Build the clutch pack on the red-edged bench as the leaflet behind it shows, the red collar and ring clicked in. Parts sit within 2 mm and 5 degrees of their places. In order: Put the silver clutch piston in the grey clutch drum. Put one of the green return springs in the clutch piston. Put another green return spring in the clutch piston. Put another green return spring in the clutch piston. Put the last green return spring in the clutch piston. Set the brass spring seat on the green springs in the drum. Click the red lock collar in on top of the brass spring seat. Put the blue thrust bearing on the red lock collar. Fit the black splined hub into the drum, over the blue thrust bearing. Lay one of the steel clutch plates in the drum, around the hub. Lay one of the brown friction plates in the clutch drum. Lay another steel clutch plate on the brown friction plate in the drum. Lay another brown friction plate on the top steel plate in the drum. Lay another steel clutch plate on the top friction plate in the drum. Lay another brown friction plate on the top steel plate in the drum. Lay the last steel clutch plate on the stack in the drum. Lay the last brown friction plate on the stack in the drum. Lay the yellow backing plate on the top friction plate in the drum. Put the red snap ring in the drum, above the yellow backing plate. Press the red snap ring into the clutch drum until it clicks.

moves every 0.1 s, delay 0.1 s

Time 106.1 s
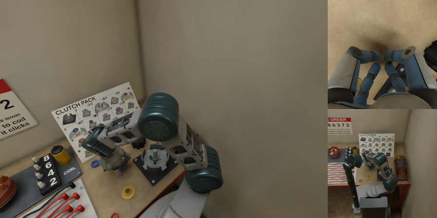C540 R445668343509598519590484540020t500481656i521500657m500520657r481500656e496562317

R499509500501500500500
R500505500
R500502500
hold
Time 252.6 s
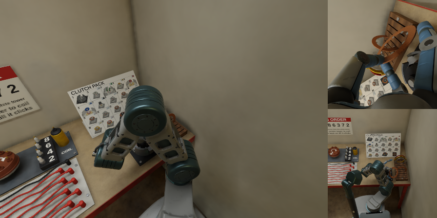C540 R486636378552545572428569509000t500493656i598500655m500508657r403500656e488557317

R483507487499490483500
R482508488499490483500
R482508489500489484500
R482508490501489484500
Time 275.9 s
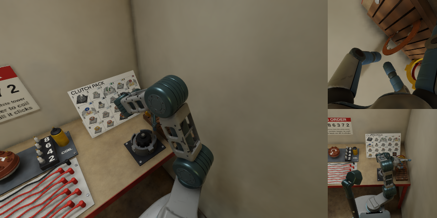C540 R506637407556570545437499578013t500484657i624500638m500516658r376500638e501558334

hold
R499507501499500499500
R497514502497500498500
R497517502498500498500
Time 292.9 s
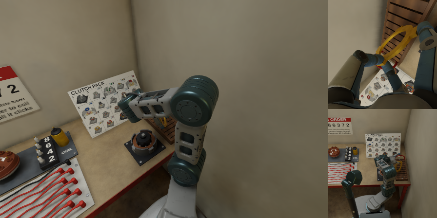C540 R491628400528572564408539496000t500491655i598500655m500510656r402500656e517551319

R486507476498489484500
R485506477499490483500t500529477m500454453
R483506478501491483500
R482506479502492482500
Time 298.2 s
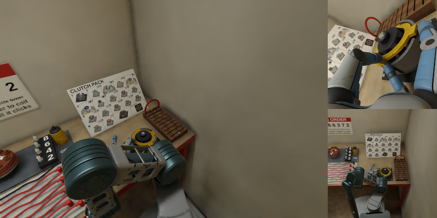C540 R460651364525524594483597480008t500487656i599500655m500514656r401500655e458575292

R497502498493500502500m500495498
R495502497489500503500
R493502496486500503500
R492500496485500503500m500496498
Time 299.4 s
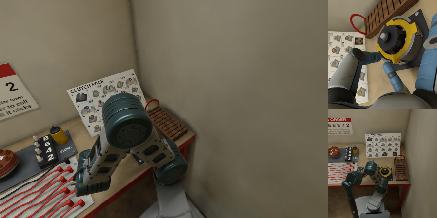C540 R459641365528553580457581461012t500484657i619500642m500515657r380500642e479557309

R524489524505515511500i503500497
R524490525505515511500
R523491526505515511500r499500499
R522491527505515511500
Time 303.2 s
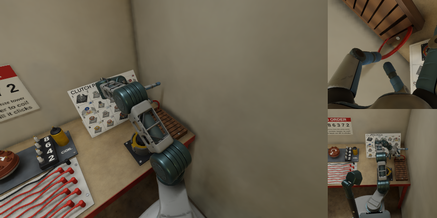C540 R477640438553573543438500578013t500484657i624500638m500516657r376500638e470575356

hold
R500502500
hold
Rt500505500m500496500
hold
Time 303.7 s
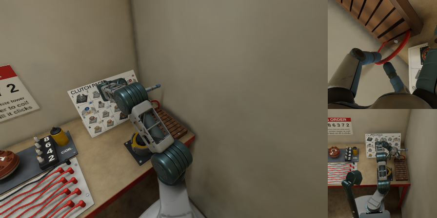C540 R477643438553573543438499578012t500484657i624500638m500516657r376500638e470576357

Rt500505500m500496500
Rt500505500m500496500
Rt500505500m500496500
Rt500505500m500495500
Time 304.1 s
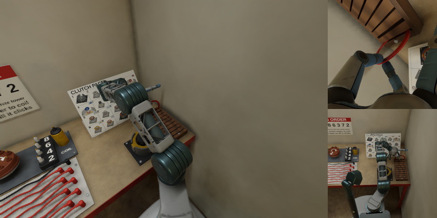C540 R477643438553573543438499578002t500491658i624500638m500512657r376500638e470576357

Rt500506496i499500501m500489494
Rt500519486i495500504m500470478r503500503
Rt500530474i493500506m500456457r506500505
Rt500533472m500455453r507500506
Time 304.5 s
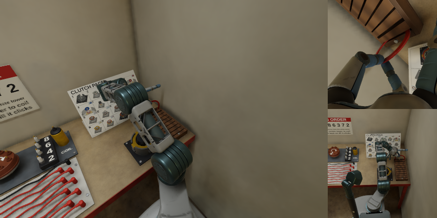C540 R477643438553573543438500578000t500493657i622500640m500509657r377500639e470576357

Ri493500505m500455454r507500506
Rt500532474i493500505m500455455r507500505
Ri493500505r507500505
Ri493500505r507500505
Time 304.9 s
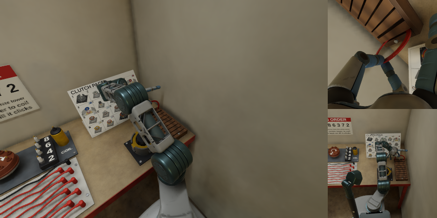C540 R477643438553573543438499578000t500493656i614500646m500509656r386500646e470576357

Ri493500505r507500505
Ri493500504r507500505
R500498500i493500504r505500503
R500488500i492500504r501500501
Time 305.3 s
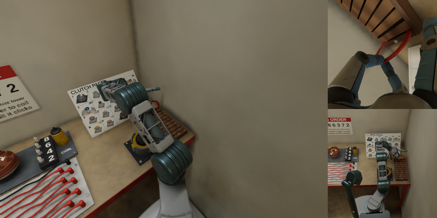C540 R477643438553573543438499578000t500493656i606500651m500509656r393500652e470576357

R500477499i493500504r498500499
R501472498500498499500i494500503r499500499
R502475496499495497500r498500499
R505482491499491494500
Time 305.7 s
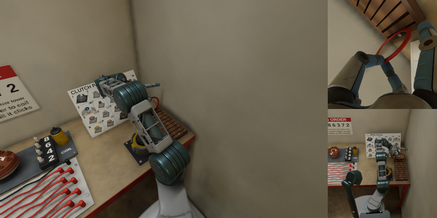C540 R478634438552573544436500577000t500493656i598500655m500509656r393500652e470573355

R507489485498487491500r501500500
R508494481498485490500r500500499
R507497480497485490500
R506500479496485490500m500455454r504500502
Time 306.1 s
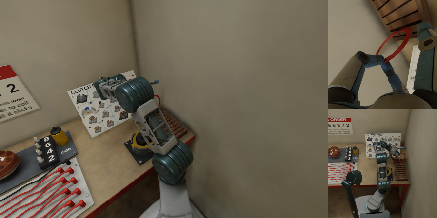C540 R480630432552568552423511563000t500493656i597500656m500509656r393500651e476566348

R506501478495485489500r508500504
R505502477495486489500
R503502476495486489500r506500503
R501503476495487488500
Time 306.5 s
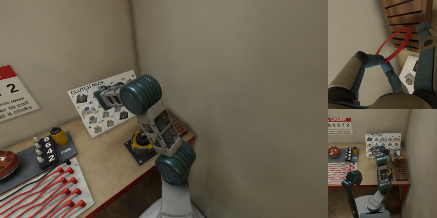C540 R482630422550564559414528543000t500493656i597500656m500509656r400500654e482561340

R501503476495487488500
R499504475494488487500
R498505474494488487500
R496505475495488486500
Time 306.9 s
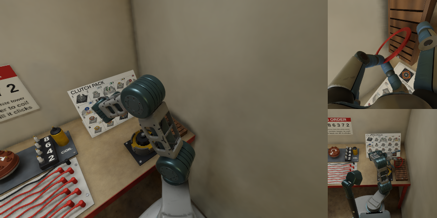C540 R482631412550559563414546523000t500493656i597500656m500509656r402500655e485558333

R495505475495489486500e496501490
R494506474495490485500
R494506474496491485500
R490506474496491484500
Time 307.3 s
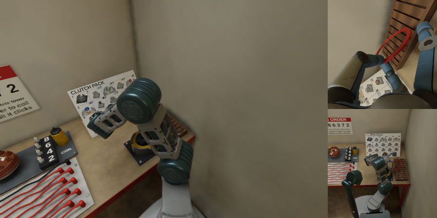C540 R480634401550554568424564506000t500493656i597500656m500509656r402500655e483558328

R489507474497491484500
R489507474498491484500
R488507474499491483500t500531475r501500500
R487507475500492483500
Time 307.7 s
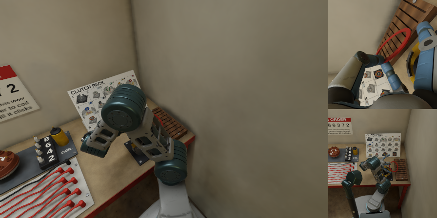C540 R475637390552544573441580493000t500493656i597500656m500509656r402500655e474559323

R487507475501492483500
R486508475502492483500
R486507475503492484500
R486507475504492484500
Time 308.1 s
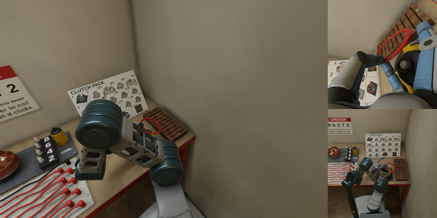C540 R469639380552530580464593489000t500493656i597500656m500509656r403500656e460565314

R486507476504491484500
R486507477505491485500
R487506479506492487500
R491505483505493490500e488524472
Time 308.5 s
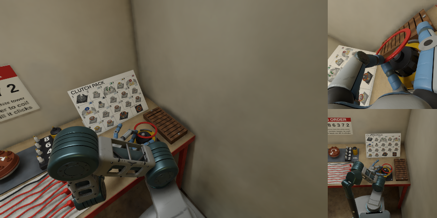C540 R463642370545513588487599493000t500493656i597500656m500509656r403500656e447574300

R493503488504495493500
hold
hold
R500500500500500500500
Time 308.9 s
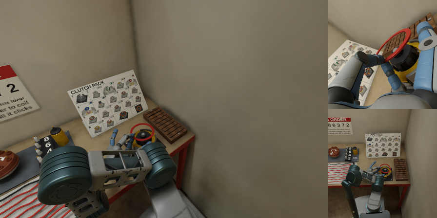C540 R460642366540505591496600497000t500493656i597500656m500509656r403500656e443581291

hold
R500502500
R501511500499500501500
R502520500497499502500
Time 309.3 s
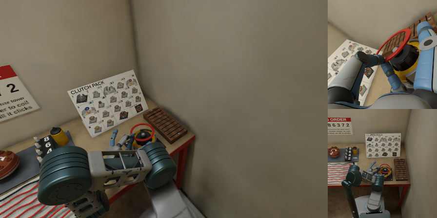C540 R460643366540505591495600497000t500493656i597500656m500509656r403500656e443581291

R502519500496499503500
R501513501496500505500m500455453
R500507501496500505500
R500504500496500505500
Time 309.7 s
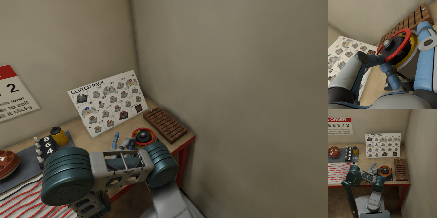C540 R461650366539512591490599492000t500493656i597500656m500509656r403500656e443583291

R500503500497500504500
R501502500497500504500t500524483m500462467
R500500501496500503500t500509495m500485491
R500498501494500503500t500499500m500501500
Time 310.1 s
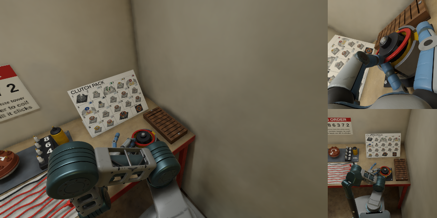C540 R461652366538519591484598487000t500493656i597500656m500509656r403500656e447580293

R500498500494500502500t500497500m500503500
R500498500495500502500t500495500m500504500
Rm500503499
Rt500497500i503500498r497500498
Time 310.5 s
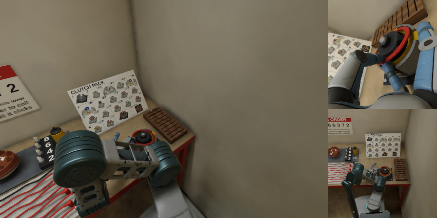C540 R460651367537527589480596479005t500489656i597500656m500513657r403500656e451574297

Rm500501499
Rr497500499
hold
Ri501500500
R500500500499500500500
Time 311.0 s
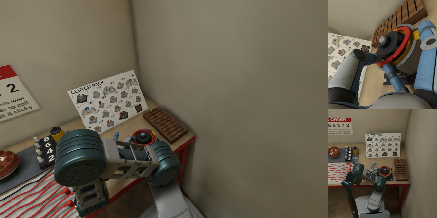C540 R461651367537527589480596479010t500487656i600500654m500516657r400500654e452573297

R498501499496500502500
R496502498491500504500
R494502497488500505500m500498500
R494501497486500505500
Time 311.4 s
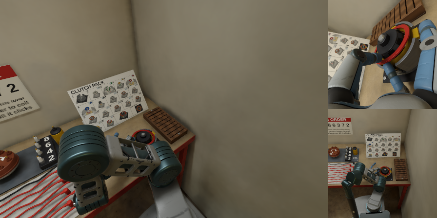C540 R460652366536534587478594473010t500487656i601500654m500516657r399500654e455570299

R497500499485500506500e534479522
R501499502485500506500t500499500i510500494m500500501r489500494
R503498504485500506500t500498501i514500491m500501501r485500491e539482523
R500496502485500506500t500492501i515500491m500507501r485500491
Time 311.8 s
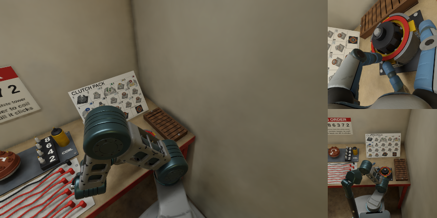C540 R458655365533554578470584455008t500487656i602500653m500514657r398500654e467563308

R496485499488501506500t500481501i512500492m500519500r486500490
R495476497490503506500t500470500i509500493m500530500r490500492
R498477500489505507500t500468500i508500493m500533500r493500494
R505482506486507509500r496500496
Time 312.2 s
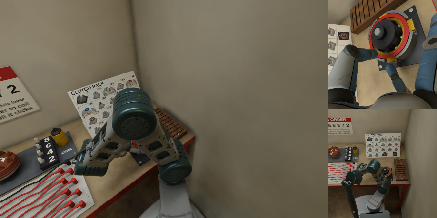C540 R457649365528570566462571441041t500469658i618500643m500529658r380500642e483556315

R512488511485508510500
R514492512485508510500t500496500
R514494512485508510500r499500499
R515495513485508510500
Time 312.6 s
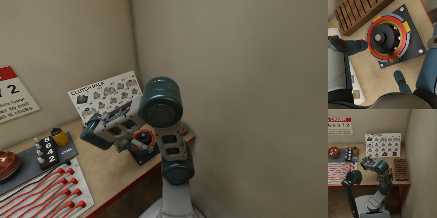C540 R460644368524585546446551433086t500447657i624500638m500552658r377500639e499552320

R516496514486508510500
R516498514485508510500
R516501513485508510500
R515504513485508510500
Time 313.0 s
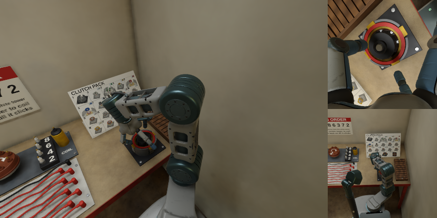C540 R467642373514596524432527432087t500447657i624500638m500553658r376500638e512552322

R512508510486507509500
R508512507488506508500
R504516504492504506500
R501517501496502504500
